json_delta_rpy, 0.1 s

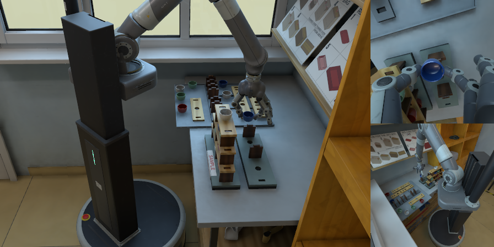R 393 -410 147, 0 -1 -100, 50 -87 1, 41, tips 0 -33 176, 30 95 176, 0 31 178, -30 96 176. Base. Camera -738 -1117 1015, 59 57 -58, 70 -71 1

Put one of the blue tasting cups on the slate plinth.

{"arm": {"position": {"x": -5.6, "y": -10.2, "z": -10.1}, "rotation": {"roll": 0.1, "pitch": -0.1, "yaw": 0.7}, "grip": 0.17}}
